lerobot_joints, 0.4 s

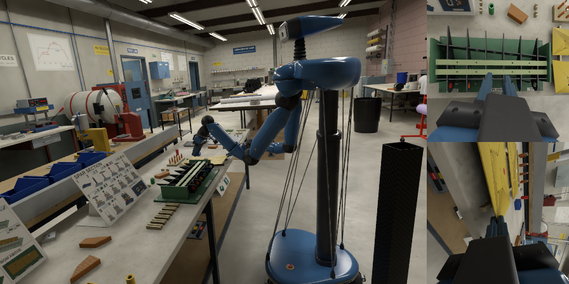R joints 26 -1 94 45 -41 -141, 595 -350 814, 90 8 -43, 43 3 90, 5. L joints -7 27 107 -1 -107 2, 632 153 989, 47 -4 -88, -8 -100 0, 26. Torso joints 631. Base. Camera -33 1493 1434, 36 -90 -25, -93 -35 -9
{"right_j1.pos": 25.8, "right_j2.pos": -1.2, "right_j3.pos": 93.9, "right_j4.pos": 45.0, "right_j5.pos": -40.8, "right_j6.pos": -140.7, "right_grip.pos": 5, "left_j1.pos": -6.8, "left_j2.pos": 27.3, "left_j3.pos": 107.5, "left_j4.pos": -1.0, "left_j5.pos": -106.8, "left_j6.pos": 1.8, "left_grip.pos": 28, "t1.pos": 630.6, "forward.pos": 0.0, "left.pos": 0.0, "turn_left.pos": 0.0}

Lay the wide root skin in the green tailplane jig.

{"right_j1.pos": 24.9, "right_j2.pos": -0.4, "right_j3.pos": 103.7, "right_j4.pos": 36.8, "right_j5.pos": -47.9, "right_j6.pos": -130.4, "right_grip.pos": 0, "left_j1.pos": -6.8, "left_j2.pos": 27.3, "left_j3.pos": 107.4, "left_j4.pos": -1.0, "left_j5.pos": -106.8, "left_j6.pos": 1.8, "left_grip.pos": 28, "t1.pos": 630.5, "forward.pos": 0.0, "left.pos": 0.0, "turn_left.pos": 0.0}
